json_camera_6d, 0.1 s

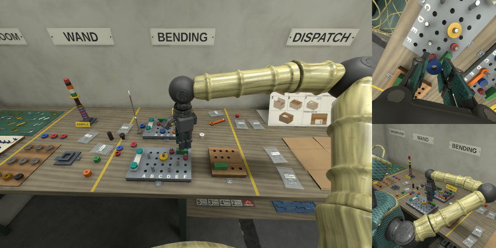R -11 76 581, 0 79 61, -32 -58 75, 28. Base. Head -9 37. Camera 1323, 0 -80 -60
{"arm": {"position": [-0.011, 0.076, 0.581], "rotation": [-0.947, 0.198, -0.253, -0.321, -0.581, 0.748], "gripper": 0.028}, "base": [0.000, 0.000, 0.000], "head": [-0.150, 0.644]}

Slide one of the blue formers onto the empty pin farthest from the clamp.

{"arm": {"position": [-0.031, 0.110, 0.577], "rotation": [-0.935, 0.209, -0.286, -0.354, -0.569, 0.742], "gripper": 0.000}, "base": [0.000, 0.000, 0.000], "head": [-0.150, 0.644]}
